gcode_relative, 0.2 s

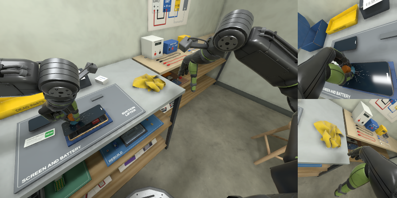R 457 -243 945, 0 0 -100, 100 0 0, 96, tips 15 -12 123, 21 106 124, 4 106 125, -13 107 122, -28 104 102. L 401 206 874, -1 -2 -100, -51 -86 3, 9, tips 16 -35 125, 21 -60 124, 3 -59 123, -10 -41 61, -21 -40 56. Base. Camera 103 -16 1198, 72 -14 -68, -19 -98 0

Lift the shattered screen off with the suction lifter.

T1 G91 G1 X0.2 Y-0.6 Z-0.2
T2 G91 G1 X11.8 Y21.4 Z3.1 A0.0 B0.0 C0.0 S0.0
